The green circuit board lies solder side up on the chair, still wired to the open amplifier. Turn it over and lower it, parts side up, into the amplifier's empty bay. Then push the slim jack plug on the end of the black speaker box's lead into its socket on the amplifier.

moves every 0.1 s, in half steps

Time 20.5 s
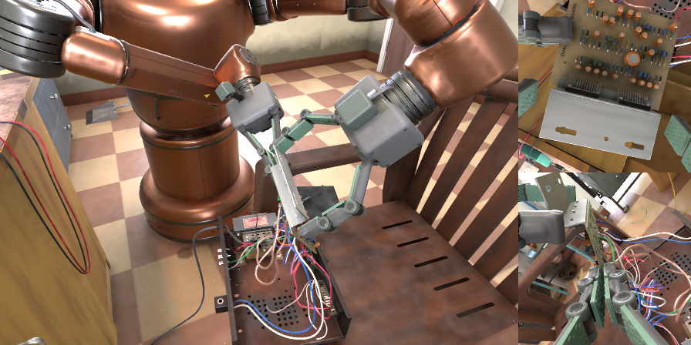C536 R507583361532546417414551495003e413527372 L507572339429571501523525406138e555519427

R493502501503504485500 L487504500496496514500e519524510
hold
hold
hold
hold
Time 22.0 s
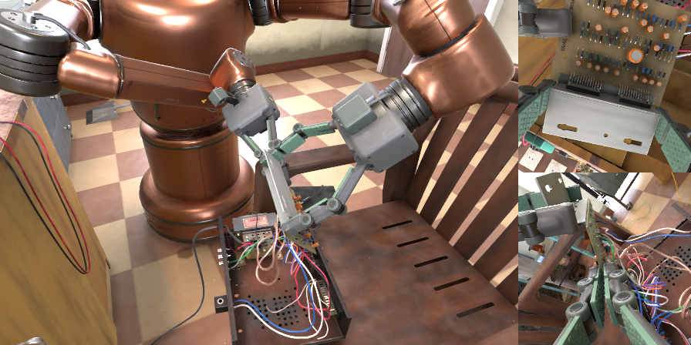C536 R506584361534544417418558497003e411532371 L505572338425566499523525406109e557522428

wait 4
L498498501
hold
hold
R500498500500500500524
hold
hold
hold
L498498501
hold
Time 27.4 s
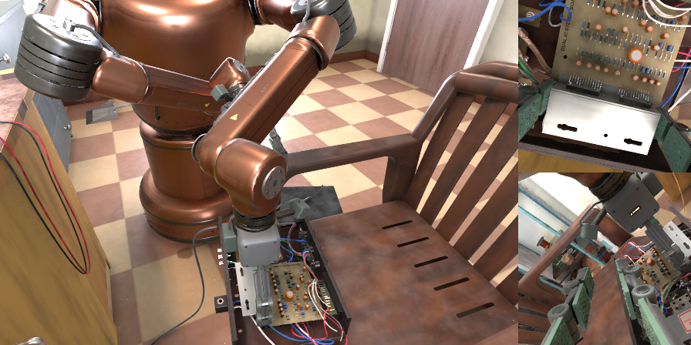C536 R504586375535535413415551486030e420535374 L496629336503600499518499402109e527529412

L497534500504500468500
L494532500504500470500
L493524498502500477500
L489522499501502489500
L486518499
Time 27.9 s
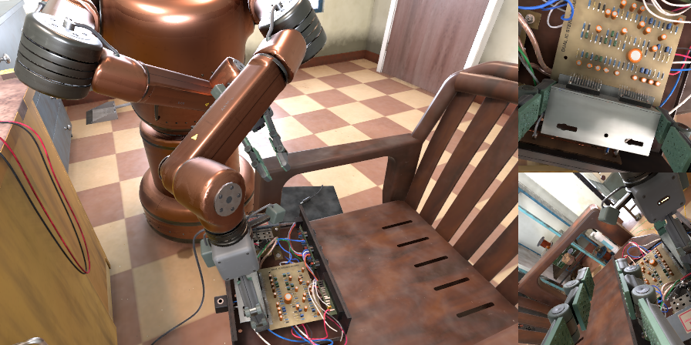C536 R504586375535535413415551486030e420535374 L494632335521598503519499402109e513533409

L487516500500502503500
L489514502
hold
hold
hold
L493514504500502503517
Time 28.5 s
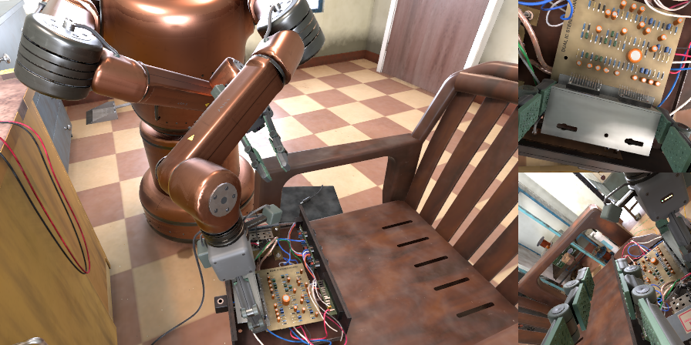C536 R504586375535535413415551486030e420535374 L494633335522598502519498402109e513533409

hold
L493514504
hold
hold
R500500500 L500498500
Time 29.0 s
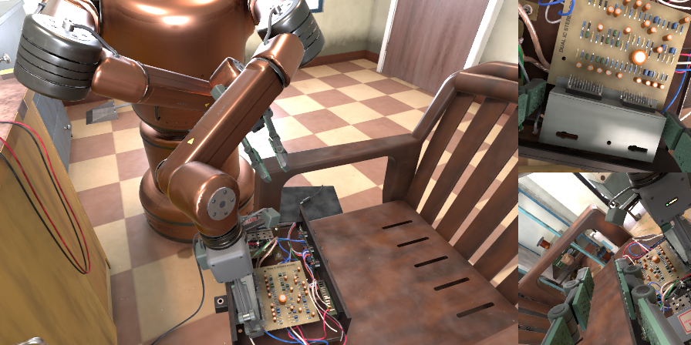C536 R504586375535535413415551486030e420535374 L493635335521598502518498402126e513534409

L497488500
L494472500
L489448499e500462500
L484430500e498450501
L482418500e498446501
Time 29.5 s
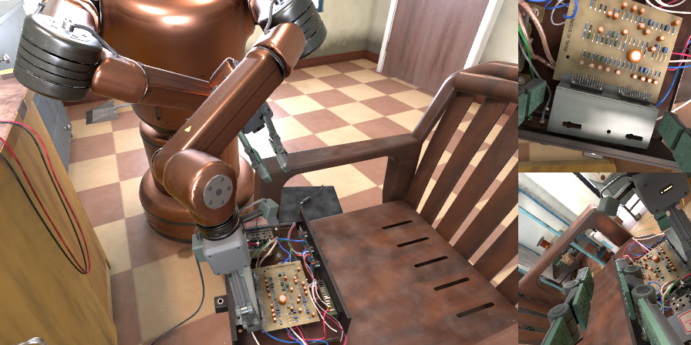C536 R504586374535535413415551486030e420535374 L491628335520598502518498402126e513529409

L482416500e498448504
R500500503 L486420499e498454504
L486432499e498464504
L490450501e497474503
Le496486501
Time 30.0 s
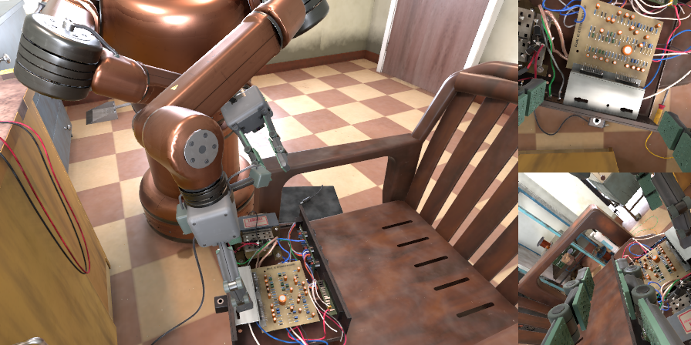C536 R504586375535535413415551486030e420535374 L488612334520598501518498402126e513520410

R500500500
hold
hold
hold
hold
R500498503502496506500 L508470503
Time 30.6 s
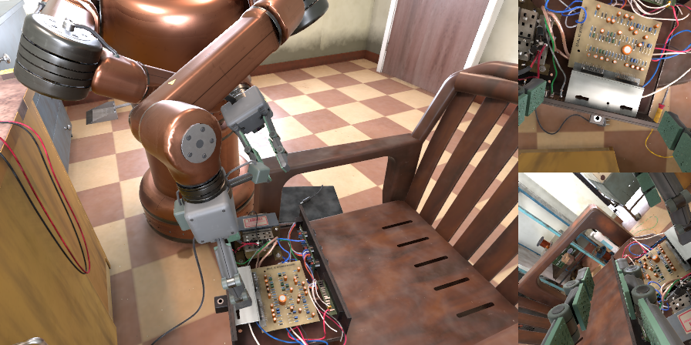C536 R504587375535535413415551486030e420535374 L488611335520598502518498402126e513519410

R500496503505492515515 L518440508499498498460
R500492506507486523500 L530400514497496497460e534428518
R499490508508482530500 L537378518496496495460e537412524
R499490508510480536500 L545360522498496494460
R499492511513478539500 L548348522498496494460
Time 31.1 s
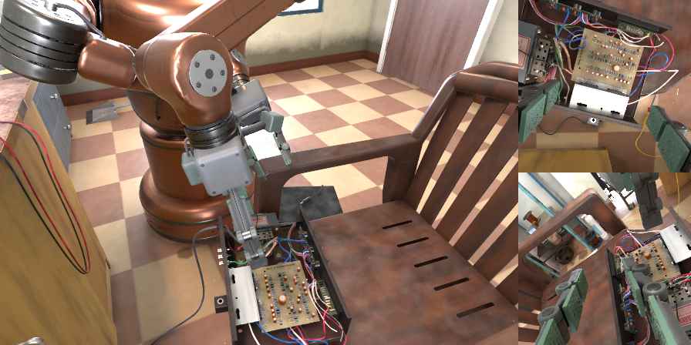C536 R504585376536546419409534479045e417528373 L495589338523597500520495402098e520505414

R501488510511478541500e484438500 L551340525499496493460e534410539
R500490513513478539500e486438502 L551338525498496491460e527412543
R498488510511476541500e491458505 L550340528498494491460e522414544
R495490510514476541500e483442504 L553342531498494494460e523420549
R492490507513474539500 L558348543500494494500e530426553
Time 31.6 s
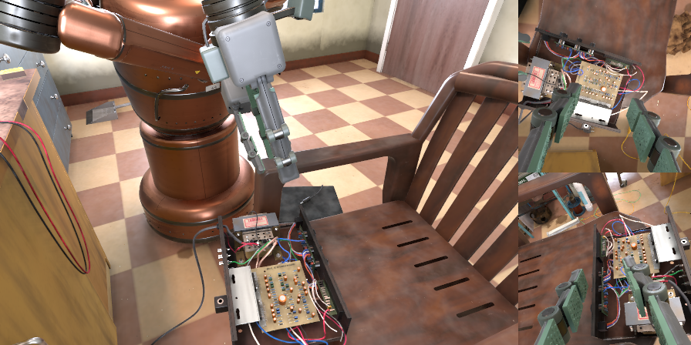C536 R503584378533563430407509465045e414517373 L506556343528596499523492403053e526487423

R490488503513472539500 L564356559503494497500e540430558
R486488502511470538500 L569378583507492499500e556436568
R480488496512468535500 L576410606511492504500e576444579
R472488489513466531500 L576460628515492508500
R466488485514464528500 L572504641518492511500
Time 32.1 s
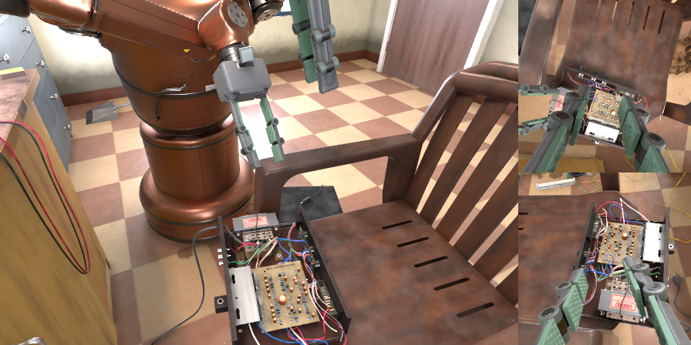C536 R499581377529576442418490444045e407505374 L520536363526597505528497404036e540474439

R454492474514460522500 L562550642520492514500e610504585
R446492468512456516500 L552576640522492516500e602514581
R436492460512454511500 L545594635522492516500
R430492455514454507500 L540604632520494517500
R428492454514454504500 L539612630521494519500
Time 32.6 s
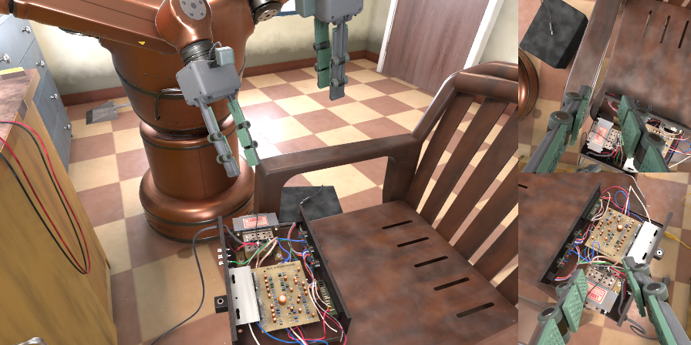C536 R487580369536584461441488420045e383502373 L531552391514597518532513406036e561476456

R427494452514454504500e365490524 L537614629521494519500
R427492452514454504500 L536610627521494519500e569548565
R427490452514454504500 L536608627520494517500
R427490452514454504500 L536608627520494517500
R428492451514452504500 L535608626520494517500
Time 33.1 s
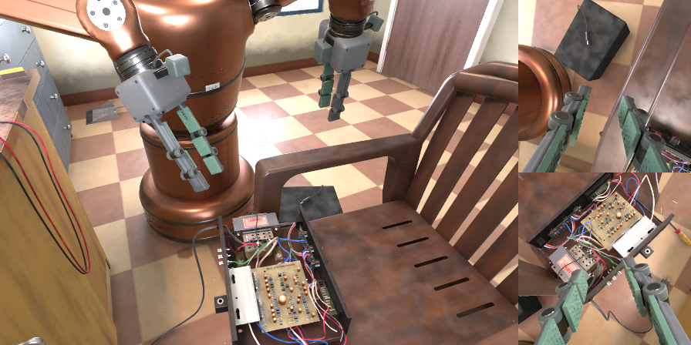C536 R472578359544588483470497405045e358500378 L538576418501595532533530410036e577487471

R428492451514452504500 L536608625520494517500
R428492454513454502500 L536608625520494517500e544554570
R432492458513456502500 L537608626519496516500e539548572
R437492464511460504500 L537608626519496516500
R450494469510466502500 L536608625517494517500
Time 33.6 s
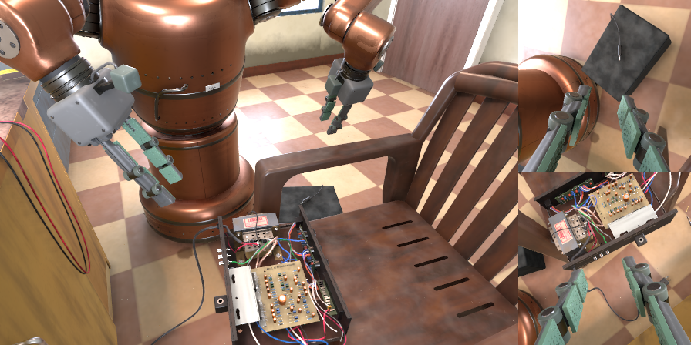C536 R458577349544590506501506400045e348502381 L546599444488589545531546417036e586499486

R459494477508472503500 L536608625517494517500
R474498485505482503500 L536606625517494517500
L535608626517494517500
L531614621512492514500
L521620614505490509500
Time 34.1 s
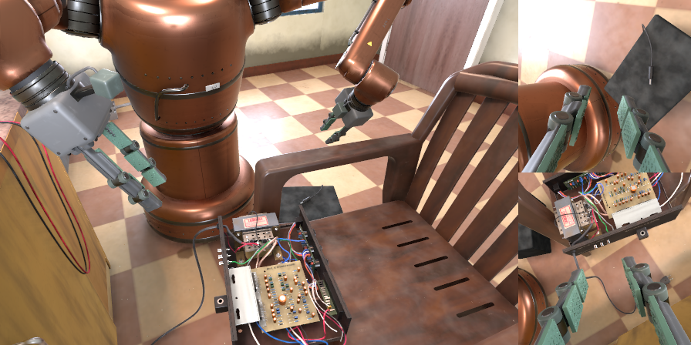C536 R454577347542590513512509401045e348504381 L552622470475580554529559425036e591509498

R498500501500500500500 L508630598493484504500
L492638583480478499500
L478636561468472491500
R500498500 L470626542460472487500e506538559
L464610523457472484500e506536559
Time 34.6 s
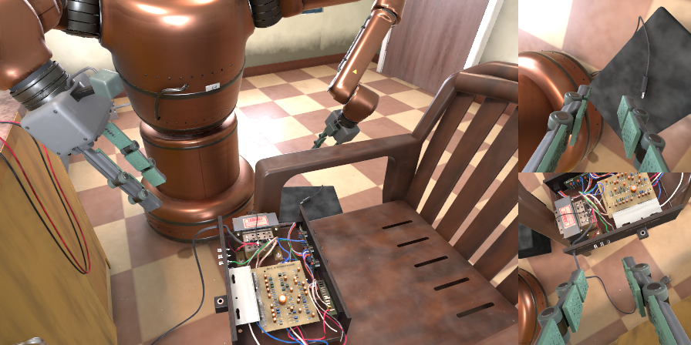C536 R454577347542590513512509401045e348504381 L550648484470587539541548423036e592517506

L464596510457472484500e505540551
Re498500501 L463582500460474484500e504540539
L465570499463478487500e505546530
Re501494502 L465564499465480488500e502554530
L467562499467480489500
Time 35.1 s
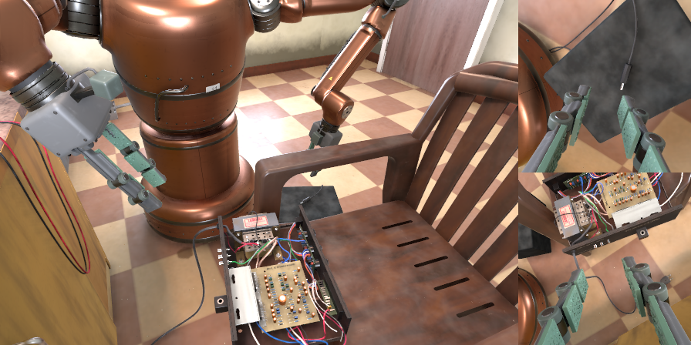C536 R454577347542590513512509401045e348504380 L543668486477597507560520422036e593527513

L467560499468480491500
L469558501469482492500
L473554499472484492500
L480540499478486493500
L489524496485490495500
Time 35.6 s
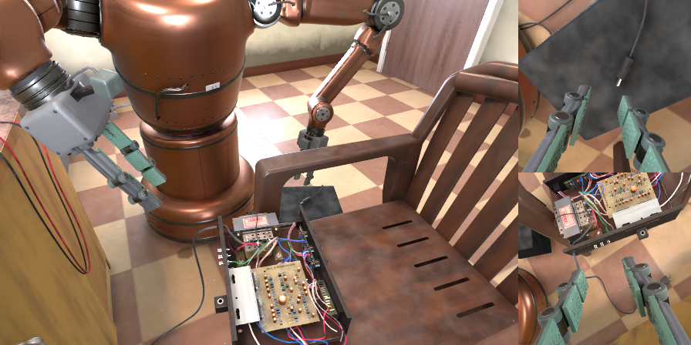C536 R454576347542590513512509401045e348503381 L537679486483598487569502428036e593541520

hold
hold
hold
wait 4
L502500499
hold
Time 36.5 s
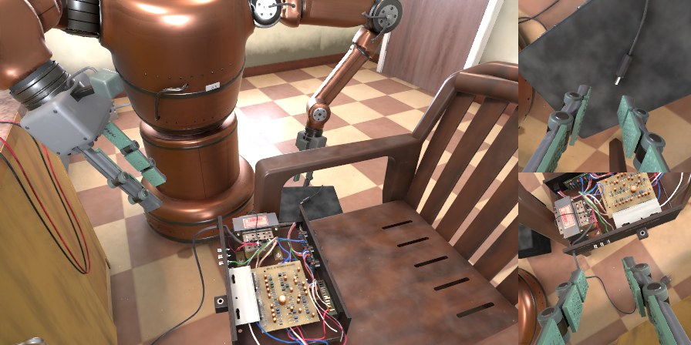C536 R454577347542590513512509401045e348503381 L537679486484598484570500429036e592544522

hold
hold
L503514495500504500500
L506530489500506500500
L510550481500510500500
L512562477500512500500
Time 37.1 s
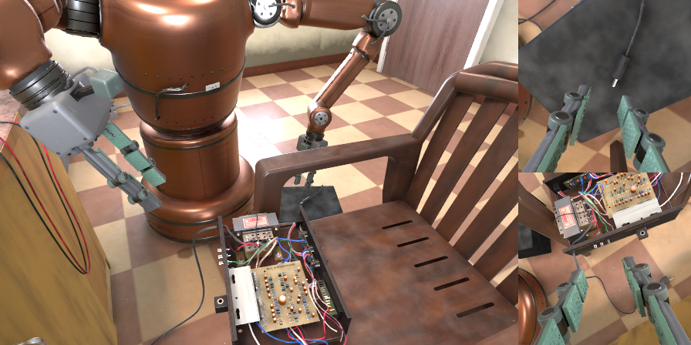C536 R454577347542590513512509401045e348503381 L538684484484598485568500427036e592547520

L510568478500510500500
L507568483500508500500
L504558489
L502548493
L502536499
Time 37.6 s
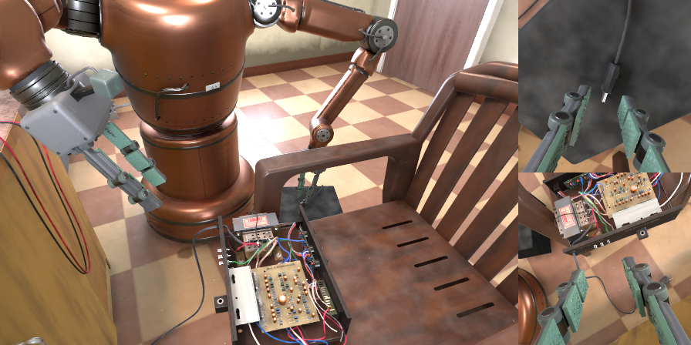C536 R454577347542590513512509401045e348503381 L539696481483597486564500423036e591558516

L500528500
hold
L498508501
hold
L500500500500500500464
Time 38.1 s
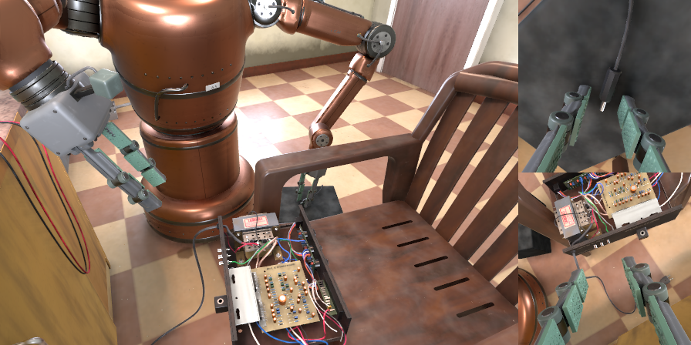C536 R454577347542590513512509401045e348503381 L539701481483597486564500423036e590562516

hold
hold
hold
hold
hold
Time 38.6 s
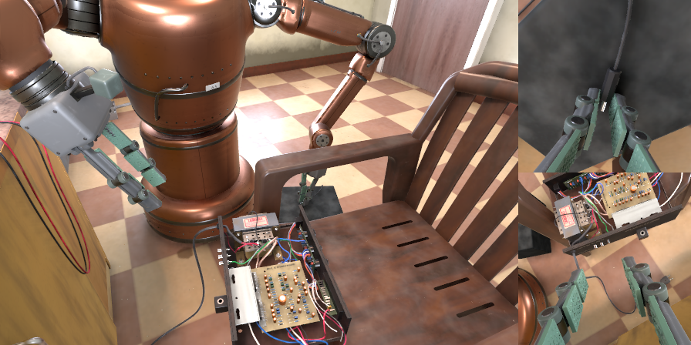C536 R454577347542590513512509401045e348503381 L539701481483597486564500423014e590562516

hold
hold
hold
hold
L498480501e505484493
L498460501
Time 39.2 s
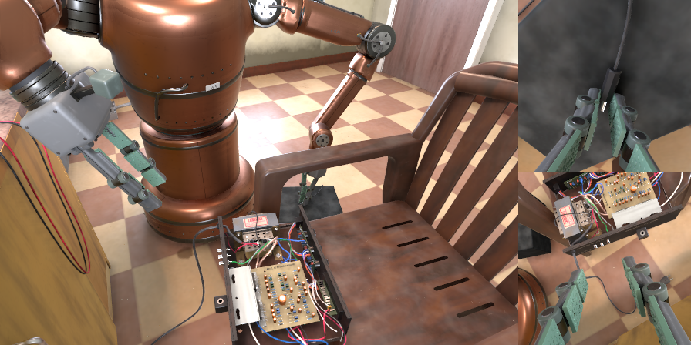C536 R454577347542590513512509401045e348503381 L539700481483597486564500423013e590561516

L500436500
L500422500
L501416502
L500416500500500500500
L500426500
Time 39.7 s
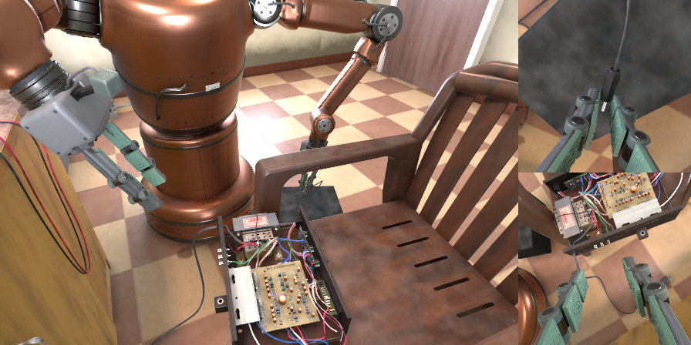C536 R454576347542590513512509401045e348503381 L539685481483598486564500423013e593547517

L500440500
L498462501
L500480500
hold
hold
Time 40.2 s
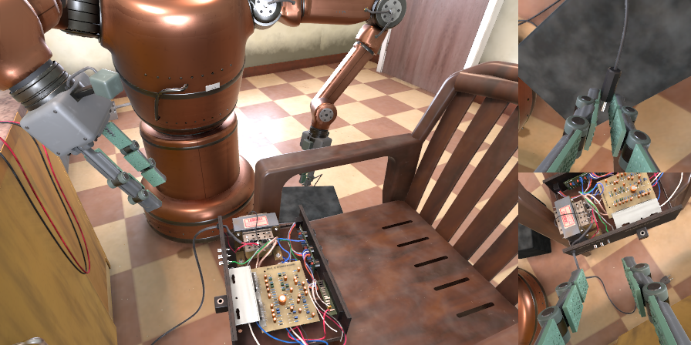C536 R454577347542590513512509401045e348504381 L539677481483598486564500423013e593540518

hold
hold
hold
L500494494504494502500
L504488489508486503500
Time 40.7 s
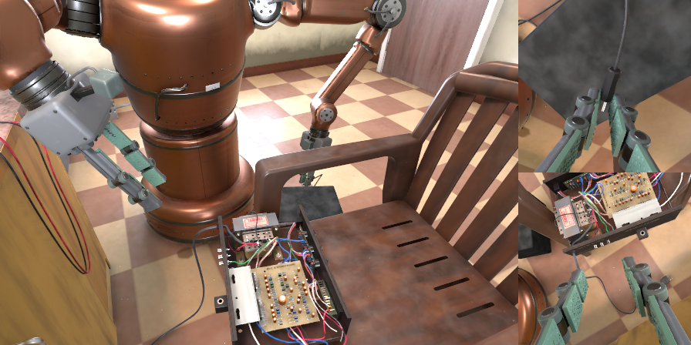C536 R454577347542590513512509401045e348504381 L539677481483598486565501424013e593540518

L507478481515476505500
L509474477521470509500
L509468471523466512500
L511466470525462510500
L509464468526460512500
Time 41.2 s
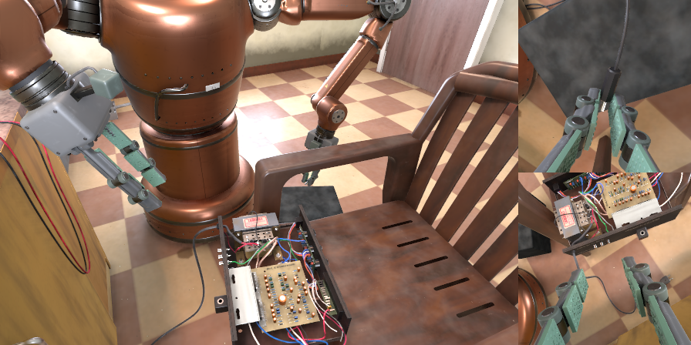C536 R454577347542590513512509401045e348503381 L541671476478597495579514440013e594534513

L511464470526460512500
L508460467526460512500
L508458467526460512500
L504454465526458512500
L500450463526458515500
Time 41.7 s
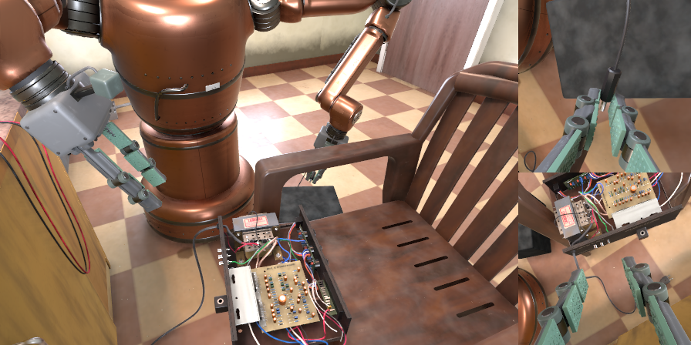C536 R454577347542590513512509401045e348503381 L543664469471596504589529466013e594528509

L493440458526458515500
L486430454526460515500e498470483
L474412448524460516500e497466490
L464398443522460516500e494462500
L456386440520460517500e493462501
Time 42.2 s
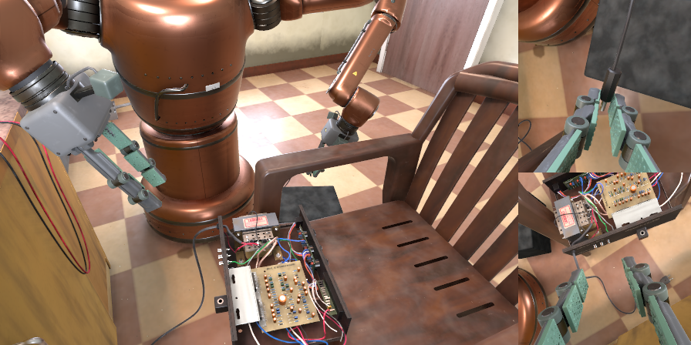C536 R454576347542590513512509401045e348503381 L541648458457590510590543503013e593521507

L452384438520460517500
L452382435520460517500
L452380435520460517500
L452380435520458517500
L452380435520458517500
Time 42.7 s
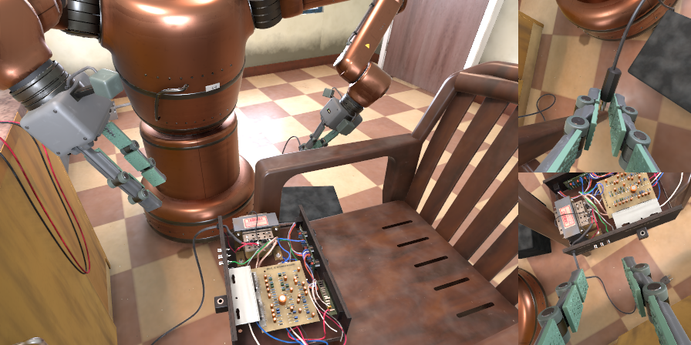C536 R454576347542590513512509401045e348504381 L531623445445583507580550535013e592514508

L452380435520460517500
L451380434518460518500
L453382433518460518500
L454384434518458518500
L454388431520458517500
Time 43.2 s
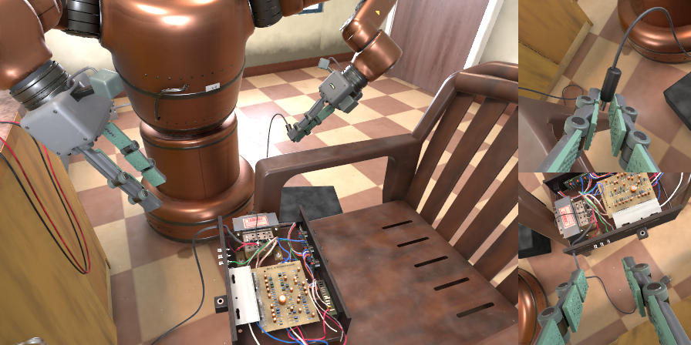C536 R454577347542590513512509401045e348504381 L521598431434575500559551563013e591510508

L451394428520458517500
L449404422520460517500
L449416417521460519500e497486457
L450432411521460519500
L450446406521458519500
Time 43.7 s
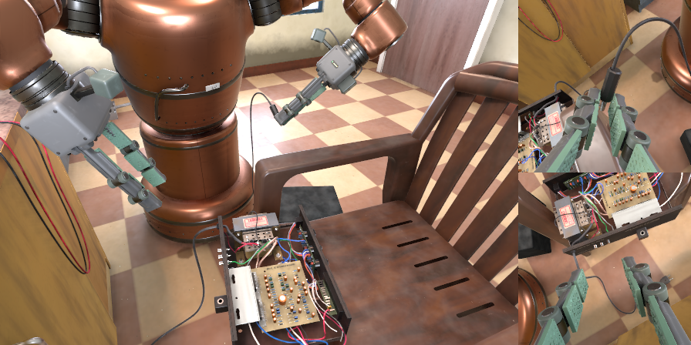C536 R454576347542590513512509401045e348503381 L511579415427568491531545584013e590508500

L451462400521458519500
L451474394521458519500
L450488390521460521500e487504414
L450500387521460521500
L451514381523460520500
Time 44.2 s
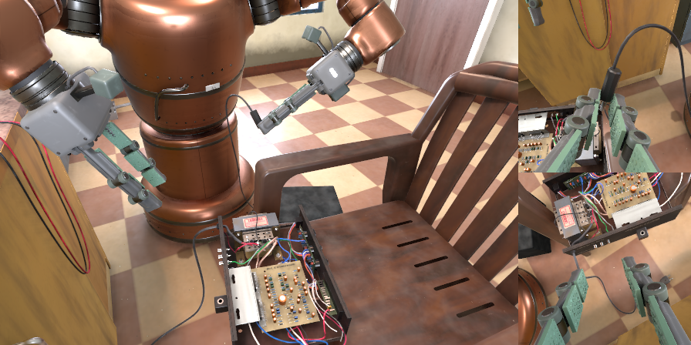C536 R454577347542590513512509401045e348504381 L501574392422559479500532595013e589508483

R501498502 L451524379523460520500
R513498502 L451530376523460520500e473538399
R528500502 L451532376521462519500e472550403
R545502506 L453532382521464519500
R553502507 L458528391518466518500
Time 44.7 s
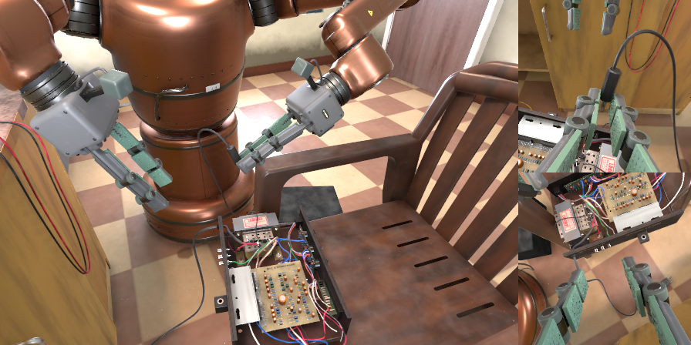C536 R458577347542590513512509401045e351504379 L491579366421553468471513595013e583515462

R552500508 L466524408515470514500
R544502505 L474520427512476511500e475522453
R530500504 L483512456508484506500e484520469
L493506480e494516487
Le500502500
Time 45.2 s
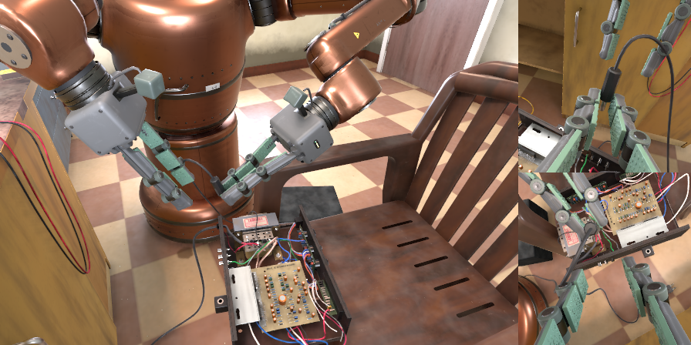C536 R466577348542590513512509401045e358504377 L486583352423550461456502590013e578520452

hold
hold
hold
hold
hold
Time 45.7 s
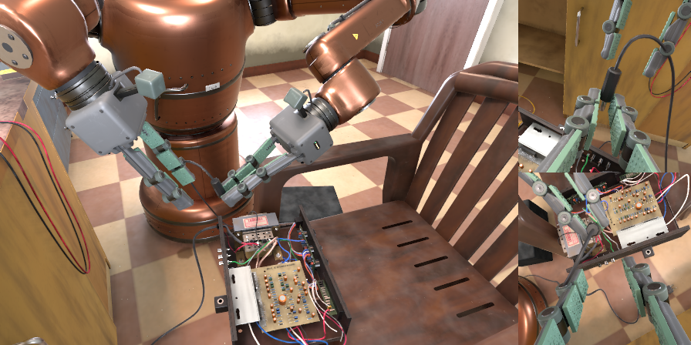C536 R466577348542590513512509401045e358504377 L486583352423550460455502589013e578520452

hold
hold
hold
hold
hold
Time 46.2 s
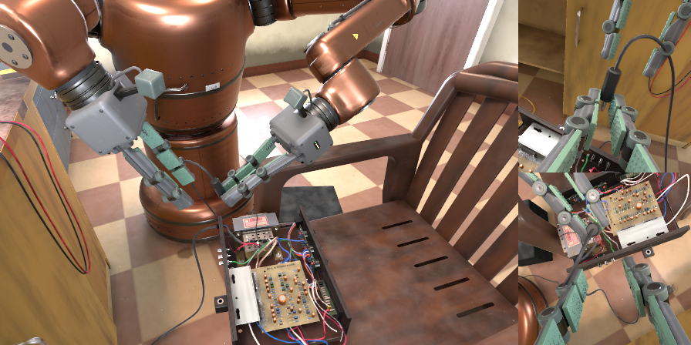C536 R466577348542590513512509401045e358504377 L486583352423550460455502589013e578520452

hold
hold
hold
R511496501498500501500
R521494503497500503500
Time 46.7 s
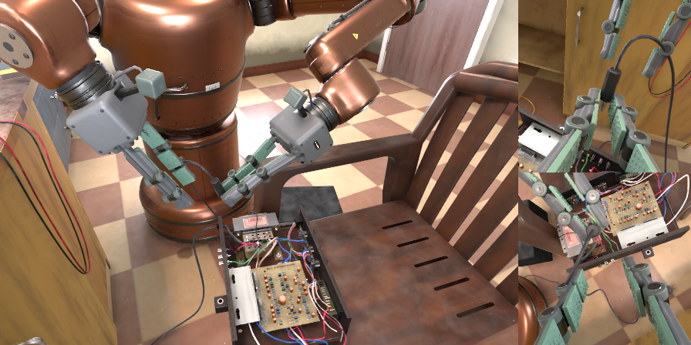C536 R467577348542590513512509401045e358504377 L486583352423550460455502589013e578520452

R535492504
R541492504495500504500e539484493
R542492503
R539494503
R532496504
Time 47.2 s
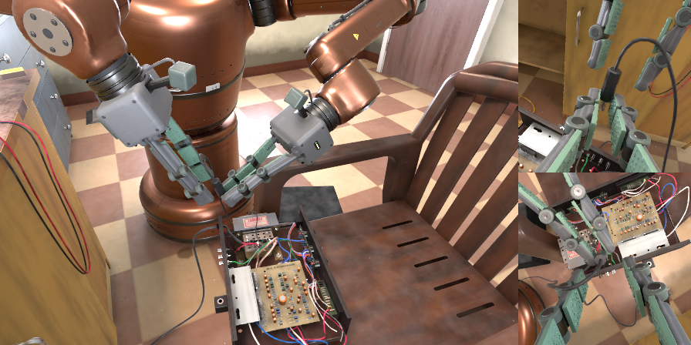C536 R475576349540591511512507401045e365502375 L486583352423550460455502589013e578520452

R524498503
R515498503
hold
hold
R500498500500500500460
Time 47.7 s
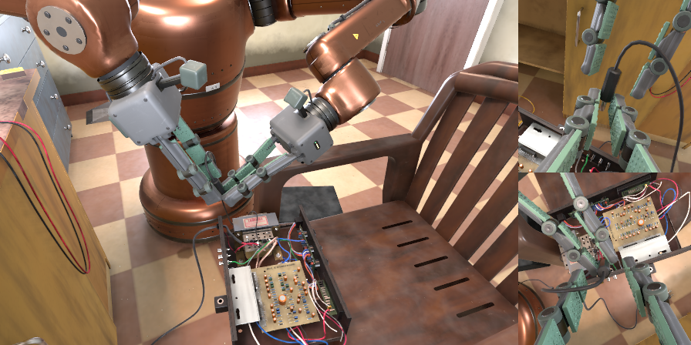C536 R477575349540591511512507401045e368502374 L486583352423550460455502589013e578520452

R500500500500500500460
R500500500500500500460
R498500501500500500460
hold
hold
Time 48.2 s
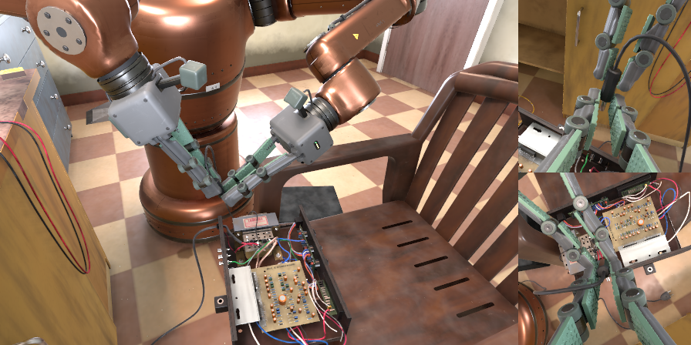C536 R477576349540591511512506401015e368502374 L486583352423550460455502589013e578520452

R501498502
L500498500497500500500
hold
hold
hold
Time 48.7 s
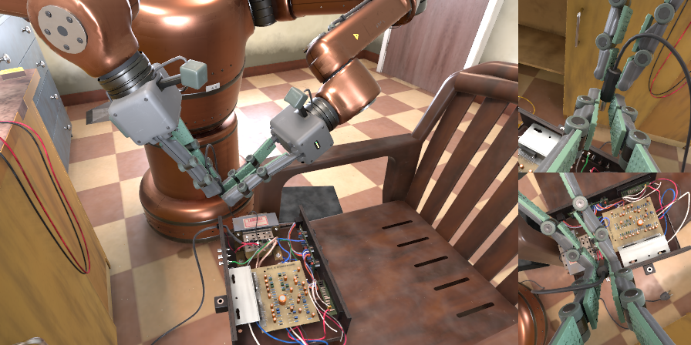C536 R477576349540591510511506401014e368502374 L486583352423549460455502589013e578520452

hold
hold
hold
hold
L498500501500500500520
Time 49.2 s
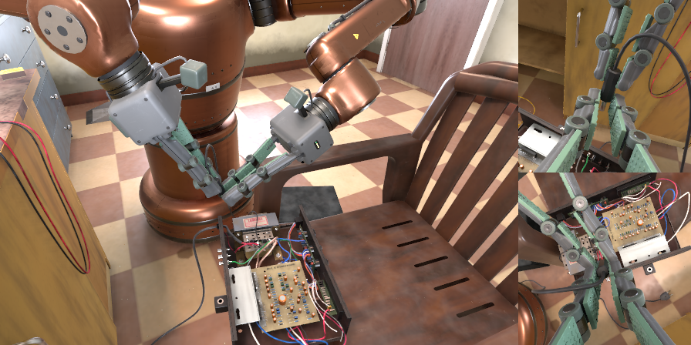C536 R477575349540591510511506401014e368502374 L486583352423549460455503589013e578520452

hold
hold
L500500500
hold
hold
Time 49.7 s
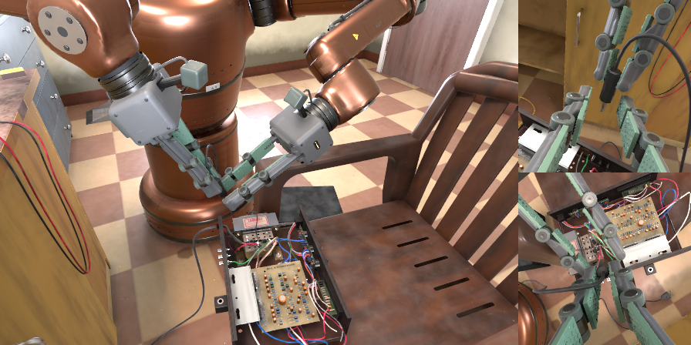C536 R477576349540591511512507401014e368502374 L486583352423549460455502589034e578520452

L504496502
L519486510
L540474521
L563460533502500499500
L578454541507498499500
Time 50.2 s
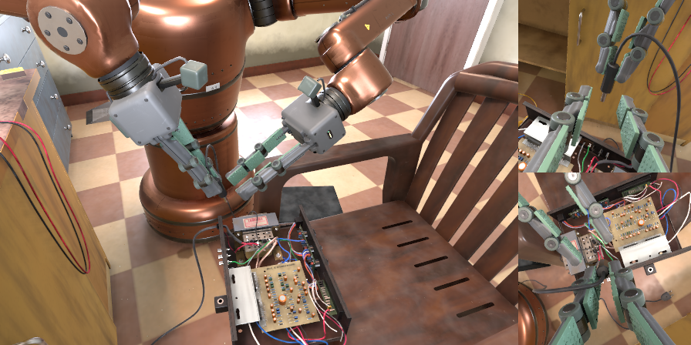C536 R477576349540591511512507401014e368502374 L493579356423550460455502589034e581519457

L588458543520496496500
L590474544532494491500e514456546
L589506529534492481500e501456523
R499504498500500503500 L583542513531492471500e492464499
R500518487498500507500 L577578494523494462500e482478473
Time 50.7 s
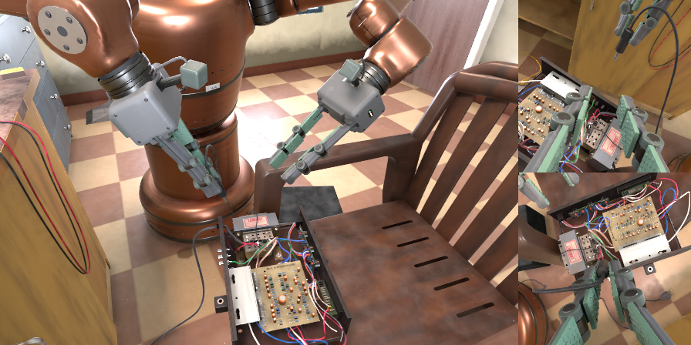C536 R477576349540591511512507401014e368502374 L509577362430563466450491586034e584512466

R499538474496498511500 L571600481515494456466e477484461
R497558460493496517500 L567612474509494452500e473492450
R495572449491494521500 L565616471506496452500e469494445
R496584440490492525500 L562616471505496454500e466498442
R496594434488492526500 L556612473504496459500e466504442
